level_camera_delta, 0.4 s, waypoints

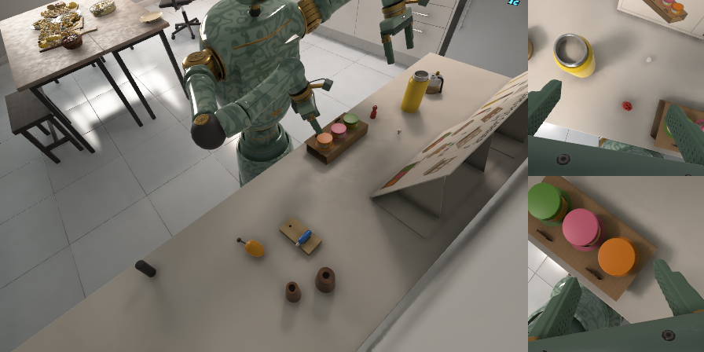R 98 610 692, 39 92 0, -2 1 -100, 77. L 399 508 882, 28 91 -31, -73 -1 -68, 110. Base. Camera 762, -11 78 61, 99 14 0

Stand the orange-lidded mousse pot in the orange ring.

R451463499500501500533 L517489513499500499500 B500500500
